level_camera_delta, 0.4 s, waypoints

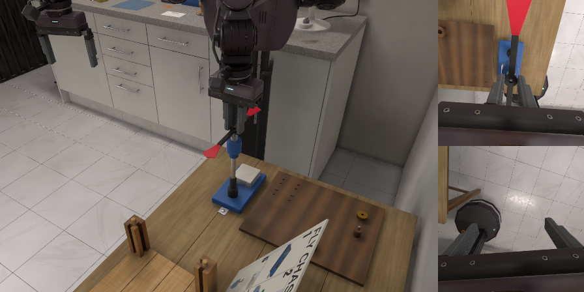R -387 355 853, 0 100 0, -98 0 18, 110. L 33 437 662, 0 100 0, -86 0 51, 21. Base. Camera 1480, 0 60 80, 100 1 0

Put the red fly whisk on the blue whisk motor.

R500500501500500500500 L500504501500500500479 B500500500
